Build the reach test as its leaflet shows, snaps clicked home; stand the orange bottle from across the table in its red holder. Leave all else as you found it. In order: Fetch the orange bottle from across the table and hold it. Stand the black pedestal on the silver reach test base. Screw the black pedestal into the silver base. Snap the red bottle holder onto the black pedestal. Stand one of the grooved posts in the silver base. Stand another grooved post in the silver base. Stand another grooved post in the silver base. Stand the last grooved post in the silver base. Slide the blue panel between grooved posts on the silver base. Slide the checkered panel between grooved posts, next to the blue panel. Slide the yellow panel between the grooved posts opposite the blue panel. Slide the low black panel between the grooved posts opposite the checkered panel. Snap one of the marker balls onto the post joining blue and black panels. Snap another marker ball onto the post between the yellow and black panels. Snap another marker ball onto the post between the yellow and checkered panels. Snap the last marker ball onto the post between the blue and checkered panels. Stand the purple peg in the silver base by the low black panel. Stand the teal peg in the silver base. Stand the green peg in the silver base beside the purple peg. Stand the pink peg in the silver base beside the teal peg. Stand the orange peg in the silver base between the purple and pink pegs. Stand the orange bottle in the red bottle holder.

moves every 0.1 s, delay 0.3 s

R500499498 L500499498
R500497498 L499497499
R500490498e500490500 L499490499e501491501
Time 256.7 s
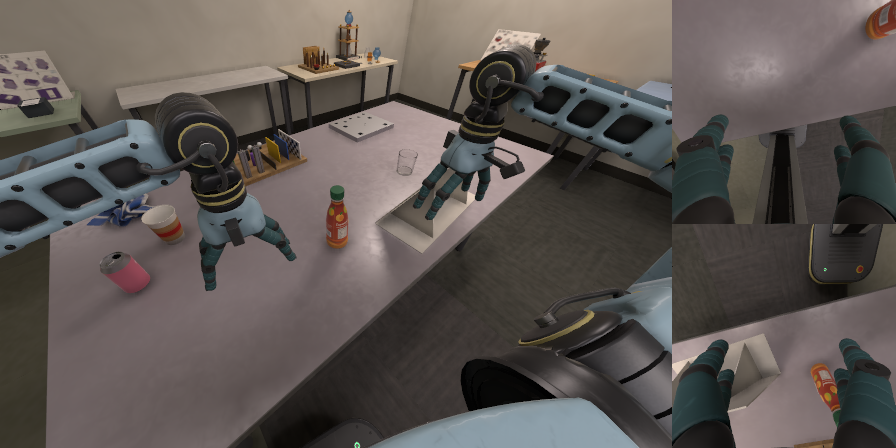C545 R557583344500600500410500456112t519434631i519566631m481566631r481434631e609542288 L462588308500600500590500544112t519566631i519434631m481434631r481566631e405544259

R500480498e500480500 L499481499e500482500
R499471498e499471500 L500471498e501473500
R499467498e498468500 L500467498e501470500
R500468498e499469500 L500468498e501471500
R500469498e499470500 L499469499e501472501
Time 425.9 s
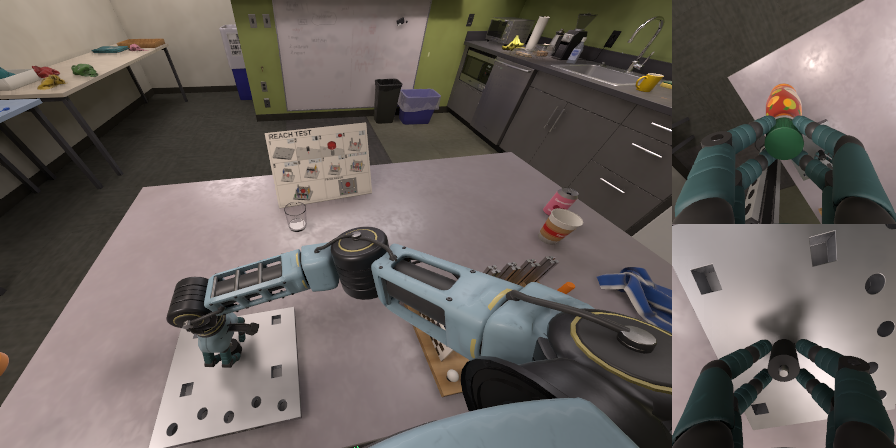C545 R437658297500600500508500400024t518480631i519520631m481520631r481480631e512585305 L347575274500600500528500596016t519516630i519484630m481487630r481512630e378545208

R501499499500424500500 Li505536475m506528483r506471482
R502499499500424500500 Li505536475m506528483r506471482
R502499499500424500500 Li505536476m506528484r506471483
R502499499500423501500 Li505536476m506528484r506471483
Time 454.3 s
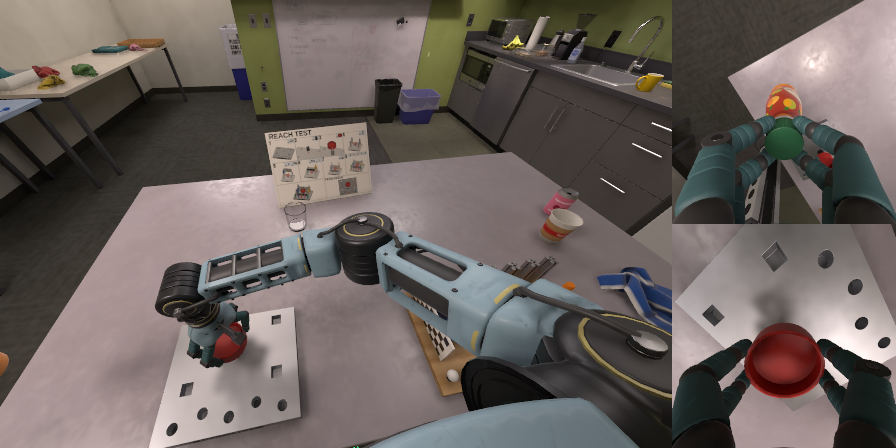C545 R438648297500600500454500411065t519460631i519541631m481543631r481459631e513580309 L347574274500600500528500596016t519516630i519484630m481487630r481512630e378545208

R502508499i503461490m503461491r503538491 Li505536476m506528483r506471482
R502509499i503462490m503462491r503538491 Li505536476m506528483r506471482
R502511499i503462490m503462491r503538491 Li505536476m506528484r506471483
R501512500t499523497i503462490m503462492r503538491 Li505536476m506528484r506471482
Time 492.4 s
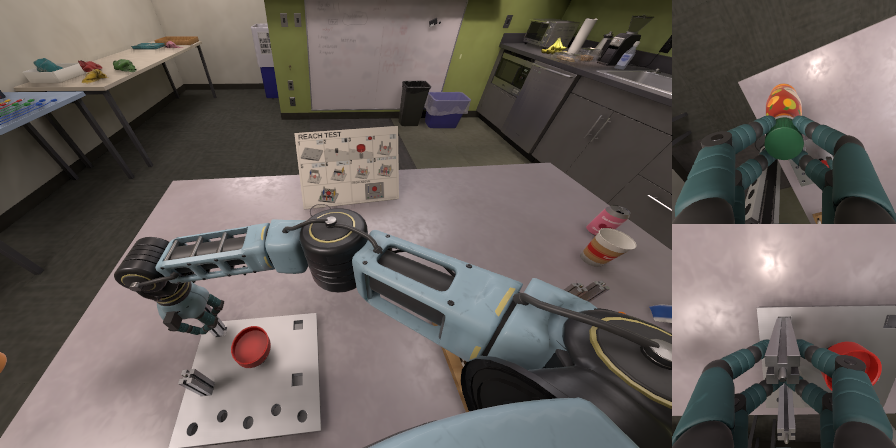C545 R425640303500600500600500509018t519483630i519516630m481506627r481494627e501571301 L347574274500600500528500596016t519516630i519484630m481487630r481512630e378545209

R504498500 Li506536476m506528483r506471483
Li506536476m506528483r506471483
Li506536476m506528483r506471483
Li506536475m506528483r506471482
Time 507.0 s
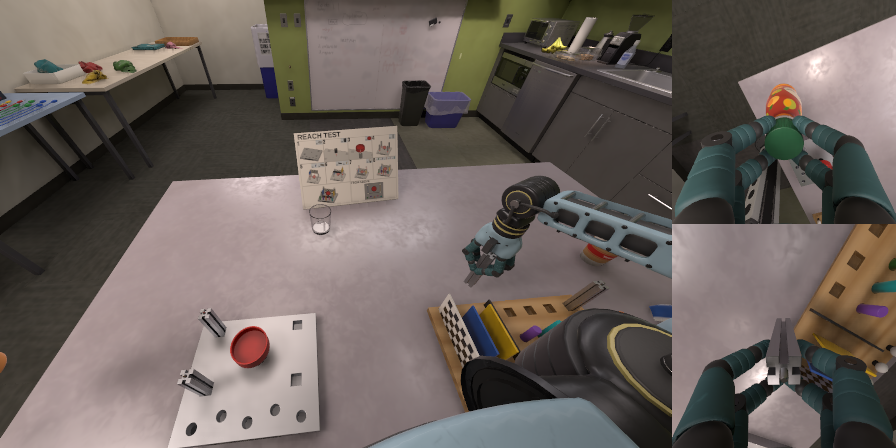C545 R587630336501600500559500419018t519483630i519517630m481506627r481494627e619559268 L346574274500600500528500596016t519516630i519484630m481487630r481512630e377545209

R421497491500480501500 Li506536476m506528483r506471483
R421497489500480501500 Li506536476m506528483r506471483
R422497486500480501500 Li506536476m506528483r506471483
R422497484500480501500 Li506536476m506528483r506471483
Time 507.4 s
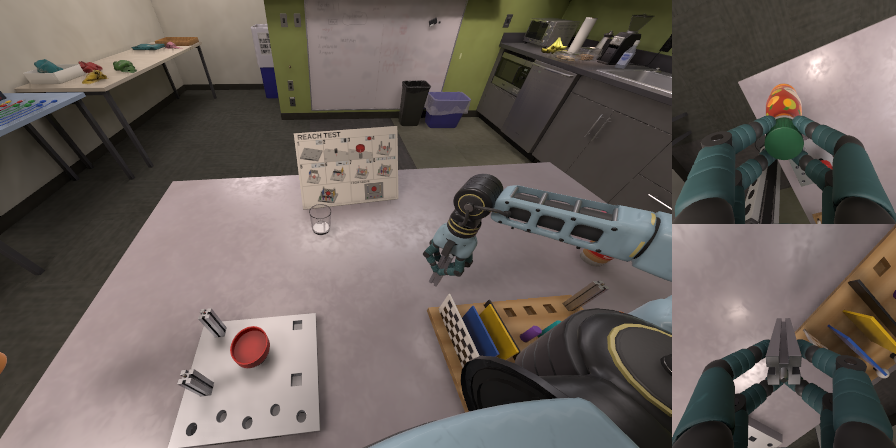C545 R560629335501600500576499436018t519483630i519517630m481506627r481494627e613560285 L346574274500600500528500596016t519516630i519484630m481487630r481512630e377545209

R423497482500480501500 Li506536476m506528483r506471483
R423497480500480501500e450501552 Li506536476m506528483r506471483
R424497478500479501500e443499549 Li506536476m506528483r506471483
R425497476500479501500 Li506536475m506528483r506471482
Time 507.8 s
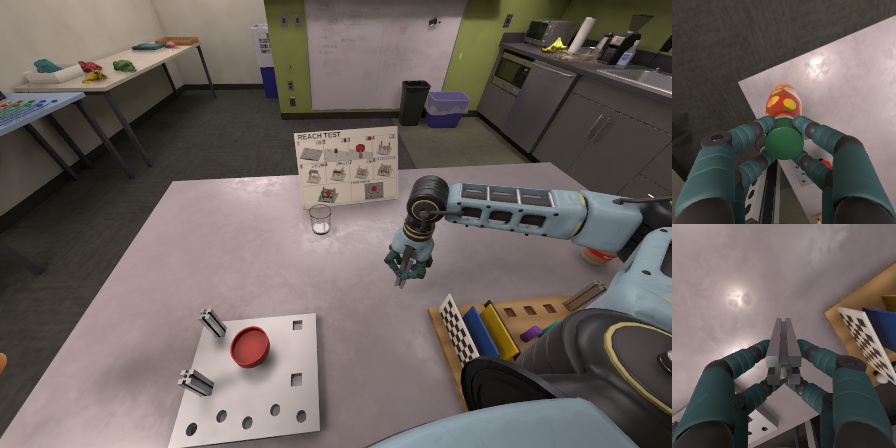C545 R535629331501600500588499453018t519483630i519517630m481506627r481494627e602561302 L346574274500600500528500596016t519516630i519484630m481487630r481512630e377545209

R425497474500480501500 Li506536475m506528483r506471482
R426499472500480501500 Li506536476m506528483r506471483
R427501470500480501500 Li506536476m506528483r506471483
R429505469500480501500 Li506536476m506528483r506471483
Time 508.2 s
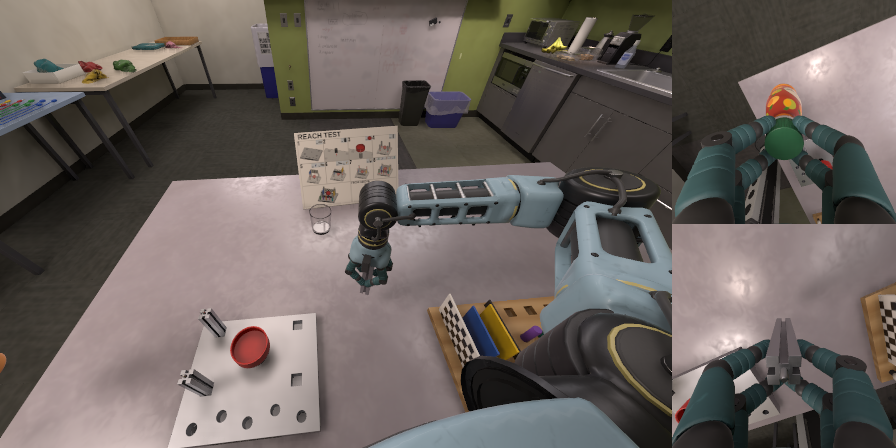C545 R515628326501600500596499471018t519483630i519517630m481506627r481494627e589561313 L346574274500600500528500596016t519516630i519484630m481487630r481512630e378545209

R432508468500481501500e426506514 Li506536476m506528483r506471483
R441515471500483502500e434509507 Li506536476m506528483r506471483
R454522476500486502500e446511502 Li506536476m506528483r506471483
R470525483 Li506536475m506528483r506471482
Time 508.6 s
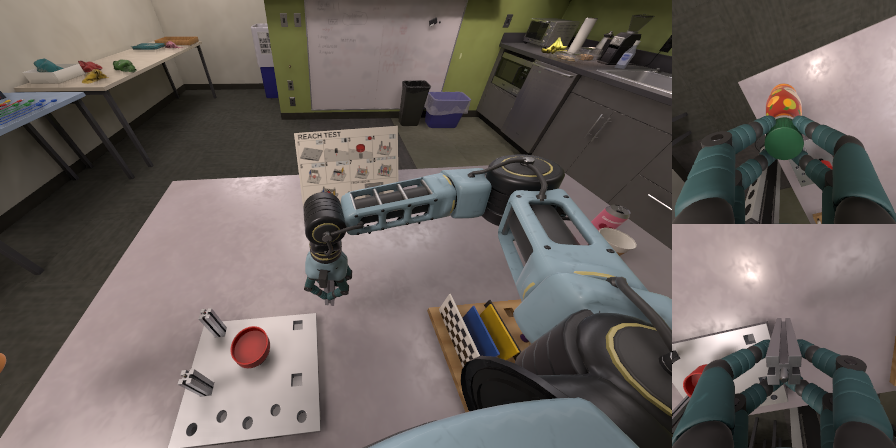C545 R492629317501600500600499492018t519483630i519517630m481506627r481494627e568562323 L346574274500600500528500596016t519516630i519484630m481487630r481512630e378545208

R485523491 Li506536475m506528483r506471482
R495517496501498501500 Li506536476m506528483r506471483
R500511499 Li506536476m506528483r506471483
R501506499 Li506536476m506528483r506471483
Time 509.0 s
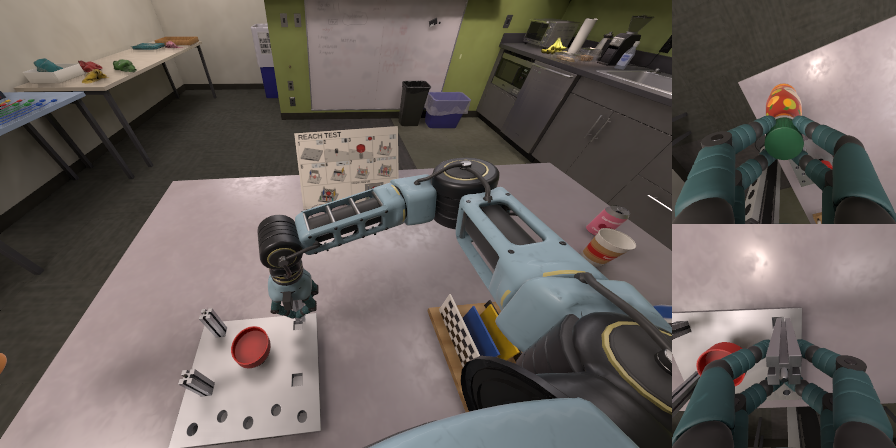C545 R476634309501600499600499508018t519483630i519517630m481506627r481494627e550565325 L347574274500600500528500596016t519516630i519484630m481487630r481512630e378545208

Li506536476m506528483r506471483
Li506536476m506528483r506471483
Li506536476m506528483r506471483
Li506536475m506528483r506471482
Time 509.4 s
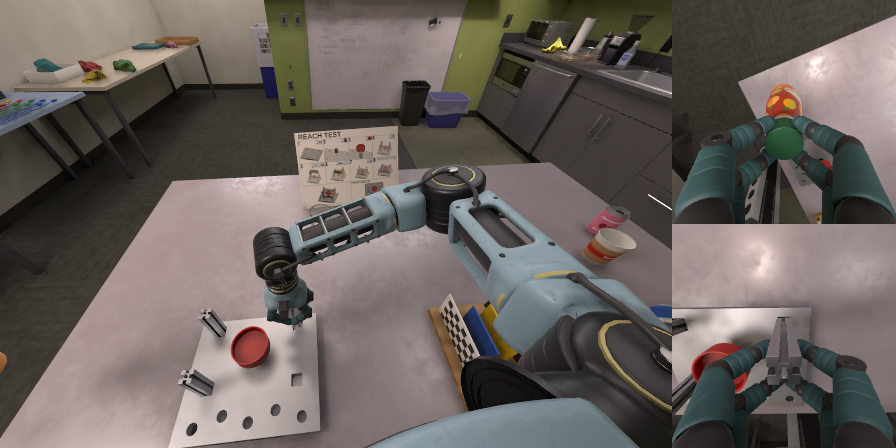C545 R474639309500600500600500510018t519483630i519517630m481506627r481494627e548567324 L346574274500600500528500596016t519516630i519484630m481487630r481512630e378545208

Li506536475m506528483r506471482
Li506536476m506528483r506471483
Li506536476m506528483r506471483
Li506536476m506528483r506471483
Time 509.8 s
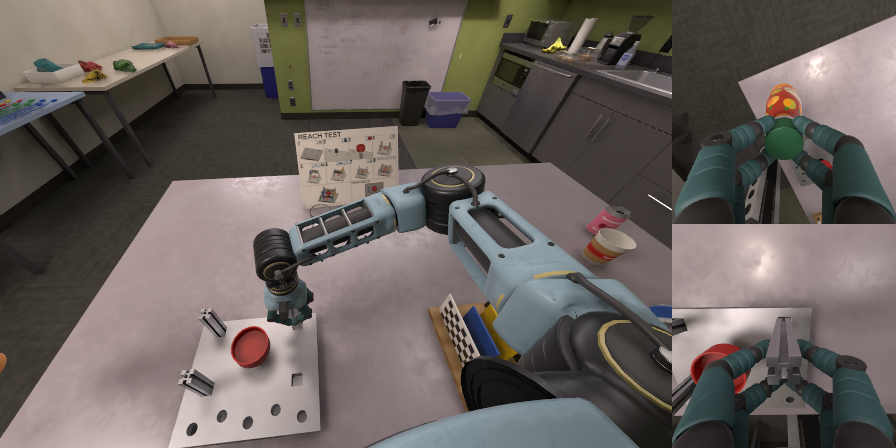C545 R474639308500600500600500510018t519483630i519517630m481506627r481494627e548567324 L346574274500600500528500596016t519516630i519484630m481487630r481512630e378545209

R502499500 Li506536476m506528483r506471483
Li506536476m506528483r506471483
Li506536476m506528483r506471483
Li506536476m506528483r506471483
Li506536475m506528483r506471482
Li506536475m506528483r506471482
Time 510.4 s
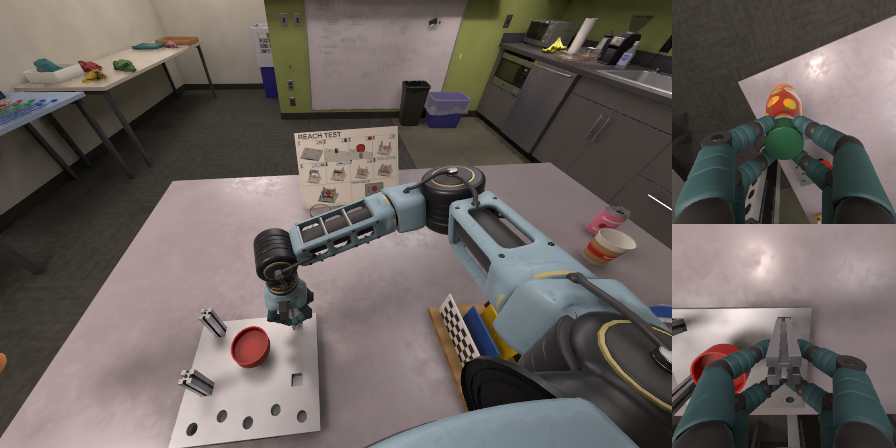C545 R474639309500600500600500510018t519483630i519517630m481506627r481494627e548567324 L346574274500600500528500596016t519516630i519484630m481487630r481512630e378545209

Li506536476m506528483r506471483
Li506536476m506528483r506471483
R502500499500499500500 Li506536476m506528483r506471483
Li506536476m506528483r506471483
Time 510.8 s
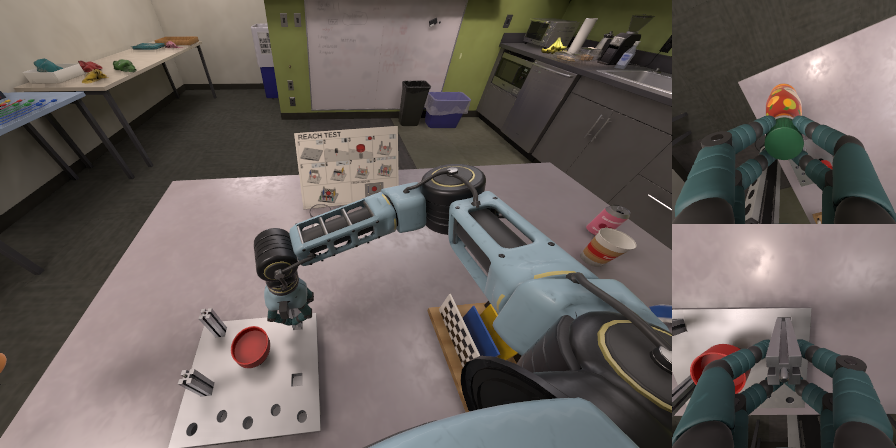C545 R474639309500600500600500510018t519483630i519517630m481506627r481494627e548567324 L346574274500600500528500596016t519516630i519484630m481487630r481512630e378545209

R502502499 Li506536476m506528483r506471483
R502503499 Li506536476m506528483r506471483
R502505499 Li506536475m506528483r506471482
R502506499 Li506536475m506528483r506471482
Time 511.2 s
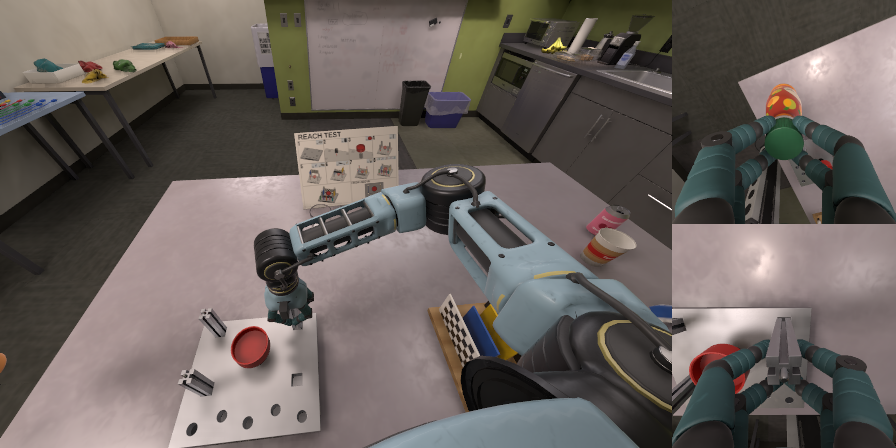C545 R474640309500600500599500510018t519483630i519517630m481506627r481494627e548567324 L346574274500600500528500596016t519516630i519484630m481487630r481512630e378545209

R502506499500500500500 Li506536476m506528483r506471483
R502506499 Li506536476m506528483r506471483
R502506500 Li506536476m506528483r506471483
R502507500 Li506536476m506528483r506471483
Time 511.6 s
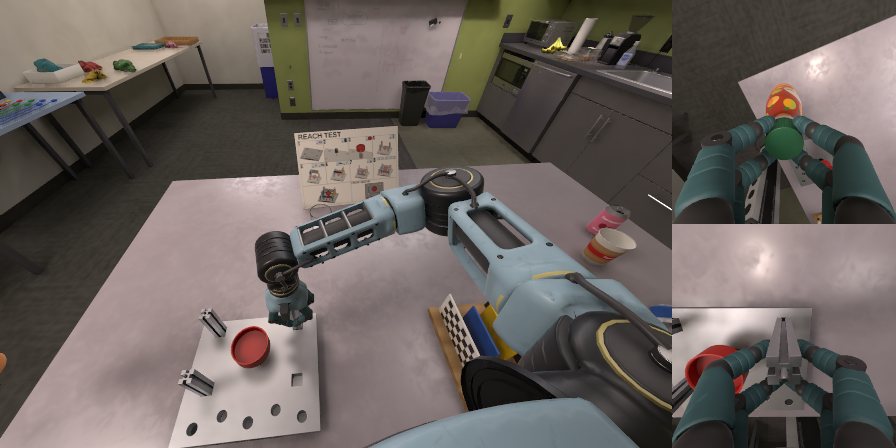C545 R475642308500600500599500510018t519483630i519517630m481506627r481494627e548568324 L346574274500600500528500596016t519516630i519484630m481487630r481512630e378545208

R502507500 Li506536476m506528483r506471483
R502507499 Li506536476m506528483r506471483
R502507499 Li506536476m506528483r506471483
R501507499 Li506536475m506528483r506471482
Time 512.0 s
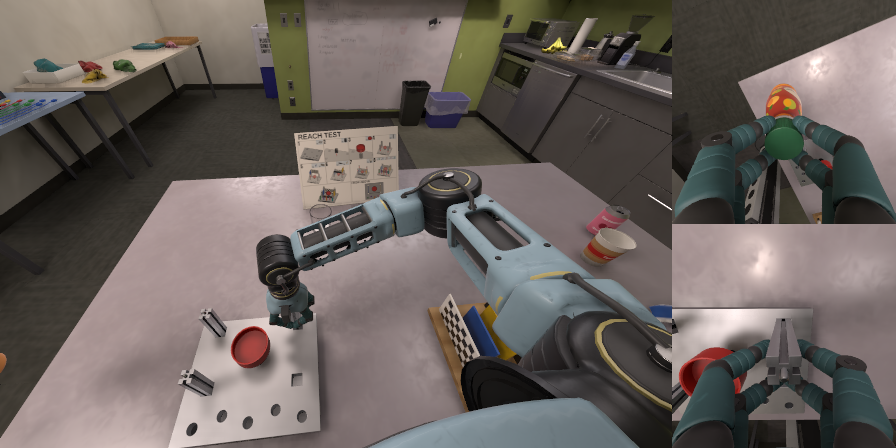C545 R475644309501600500599499510018t519483630i519517630m481506627r481494627e547569324 L346574274500600500528500596016t519516630i519484630m481487630r481512630e378545209

R501506499 Li506536475m506528483r506471482
R501505499 Li506536476m506528483r506471483
R502503499 Li506536476m506528483r506471483
Li506536476m506528483r506471483
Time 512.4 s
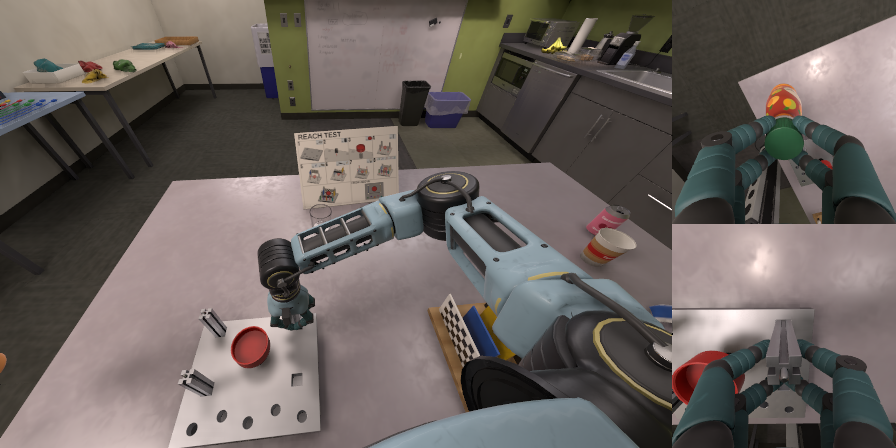C545 R475646309501600500599499510018t519483630i519517630m481506627r481494627e547570324 L346574274500600500528500596016t519516630i519484630m481487630r481512630e378545209

Li506536476m506528483r506471483
Li506536476m506528483r506471483
Li506536476m506528483r506471483
R501500500 Li506536476m506528483r506471483
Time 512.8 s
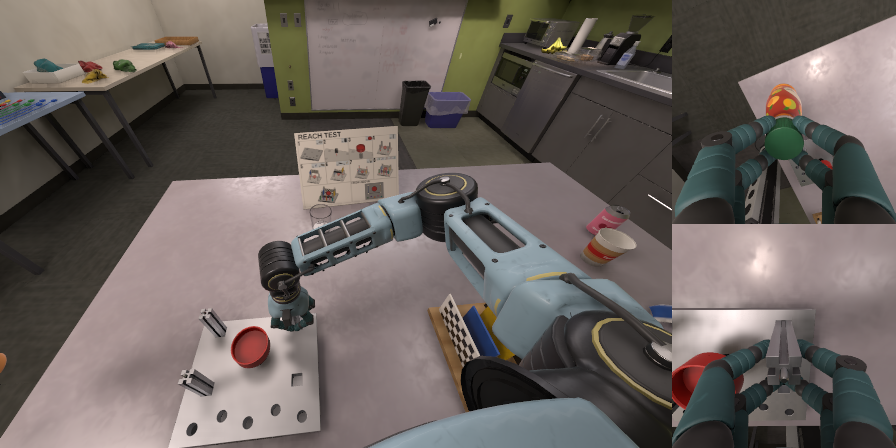C545 R475647308501600500599499510017t519483630i519517630m481506627r481494627e547571324 L346574274500600500528500596016t519516630i519484630m481487630r481512630e378545209

Li506536475m506528483r506471482
Li506536475m506528483r506471482
Rt500508498i500487496m500495498r500505498 Li506536476m506528483r506471483
Rt500502499i500497499m500499499r500501499 Li506536476m506528483r506471483
